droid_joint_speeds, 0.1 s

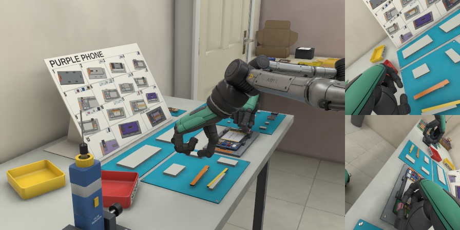R joints 62 36 -56 87 89 -73 -49, 515 -76 867, 0 0 -100, 4 100 0, 5, tips 18 32 106, 19 59 108, 7 43 69, -10 41 61, -22 40 55. L joints 96 74 -96 116 56 -62 60, 522 298 926, 0 0 -100, -99 -15 0, 6, tips 18 -32 106, 18 -62 108, 7 -44 74, -10 -40 66, -21 -39 60. Torso joints 242. Base. Camera 216 945 1263, 46 -83 -31, -87 -49 1

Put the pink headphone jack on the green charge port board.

[-0.03, -0.02, 0.02, -0.07, 0.07, -0.01, -0.05, 0.98, 0.000, 0.000, 0.000, 0.000, 0.000, 0.000, 0.000, 0.000, 0.000, 0.000, 0.000, 0.000, 0.000, 0.000, 0.000, 0.00, 0.00, 0.00, 0.00, 0.00, 0.00, 0.00, 0.94, 0.000, 0.000, 0.000, 0.000, 0.000, 0.000, 0.000, 0.000, 0.000, 0.000, 0.000, 0.000, 0.000, 0.000, 0.000, 0.000, 0.000, 0.000, 0.00]
